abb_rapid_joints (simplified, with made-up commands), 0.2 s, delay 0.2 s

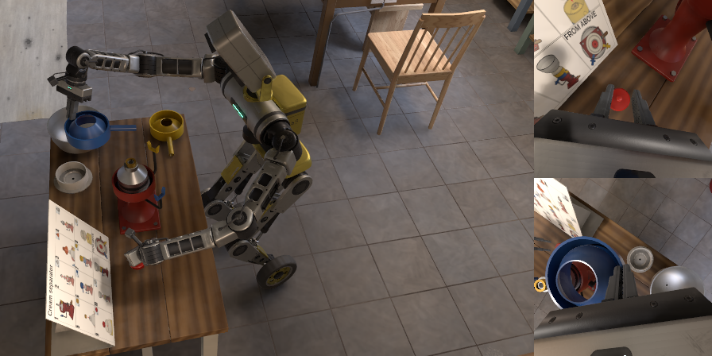R joints 85 32 -46 61 -112 99 -10, 622 -263 373, 35 21 -91, 51 -86 0, 3. L joints 68 33 -84 51 -59 60 -79, 582 166 88, 11 -65 -76, -99 -17 0, 32. Torso joints 310. Base. Camera 802 1161 1643, -39 -53 -76, -86 50 9
T_ROB_R: MoveAbsJ [85.1,32.4,-45.9,61.0,-112.0,99.1,-9.9], v10, fine, tool0;
T_ROB_R: g_MoveTo 3.3;
T_ROB_L: MoveAbsJ [68.0,33.4,-83.6,51.4,-58.9,59.7,-79.2], v10, fine, tool0;
T_ROB_L: g_MoveTo 32.1;
Set_torso [309.7];
Set_base [0.0,0.0,0.0];

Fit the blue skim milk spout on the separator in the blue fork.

T_ROB_R: MoveAbsJ [87.8,28.5,-47.6,69.8,-117.0,104.3,17.8], v200, fine, tool0;
T_ROB_R: g_MoveTo 0.2;
T_ROB_L: MoveAbsJ [68.0,33.4,-83.6,51.5,-58.9,59.7,-79.2], v10, fine, tool0;
Set_base [-0.1,0.0,0.0];
